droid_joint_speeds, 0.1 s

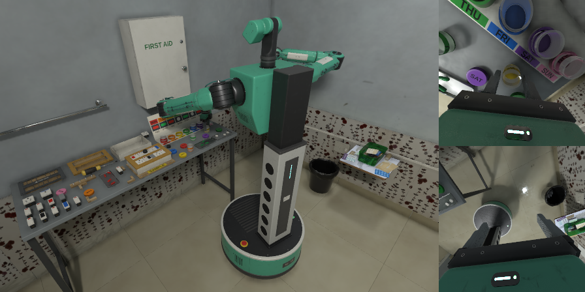R joints 105 80 -94 131 -81 97 -127, 404 -363 1075, 0 0 -100, -1 -100 0, 110. L joints 67 29 -91 93 -110 79 -75, 570 104 791, -1 -1 -100, 64 -77 0, 50. Torso joints 655. Base. Camera -866 780 1605, 75 -40 -53, -49 -87 -3

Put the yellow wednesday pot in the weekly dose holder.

[0.00, 0.00, 0.00, 0.00, 0.00, 0.00, 0.00, 0.00, -0.01, 0.01, 0.00, 0.02, 0.00, 0.02, 0.02, 0.66, -0.001, 0.000, 0.000, 0.00]
